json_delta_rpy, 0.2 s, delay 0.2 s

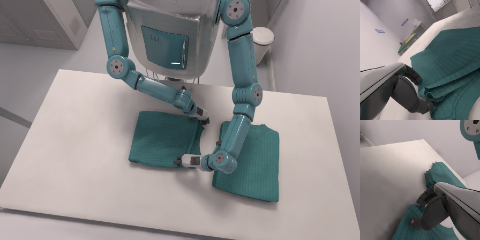R 304 215 36, 2 -12 -99, -11 99 -12, 40, tips 15 19 124, 21 75 125, 4 74 125. L 531 224 43, 3 -14 -99, -21 97 -14, 56, tips 15 -11 124, 21 -82 125, 4 -82 125. Base. Camera 672 225 860, -38 -11 -92, -29 96 1

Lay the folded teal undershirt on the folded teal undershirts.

{"right": {"position": {"x": 0.1, "y": 2.0, "z": -0.1}, "rotation": {"roll": 1.2, "pitch": -0.2, "yaw": 0.0}}, "left": {"position": {"x": -0.6, "y": 3.9, "z": 0.0}, "rotation": {"roll": 2.3, "pitch": 0.4, "yaw": 0.0}}}
